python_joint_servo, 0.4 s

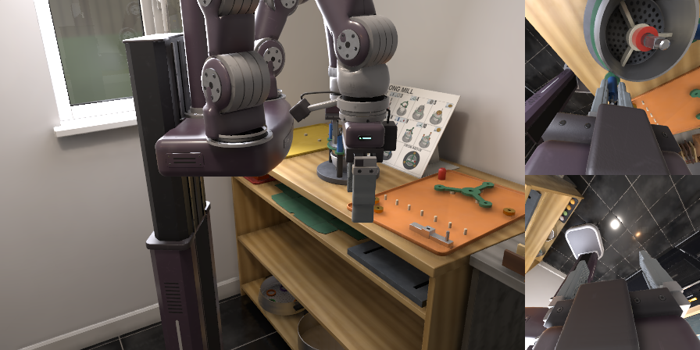R joints 43 -2 33 113 0 36 -43, 274 -390 299, 0 0 -100, 0 -100 0, 94. L joints 43 23 40 106 -2 11 42, 285 397 153, 0 1 -100, 99 -11 0, 18. Torso joints 873. Base. Camera 213 -991 572, -13 92 -36, 99 12 -5
right.servo_j([0.757, -0.028, 0.573, 1.975, 0.000, 0.622, -0.757])
right.gripper.move(0.094)
left.servo_j([0.744, 0.393, 0.698, 1.856, -0.030, 0.189, 0.742])
left.gripper.move(0.018)
torso.move(0.873)
base.move(0.000, 0.000, 0.000)

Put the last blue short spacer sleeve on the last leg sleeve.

left.servo_j([0.745, 0.395, 0.699, 1.854, -0.033, 0.188, 0.744])
left.gripper.move(0.031)
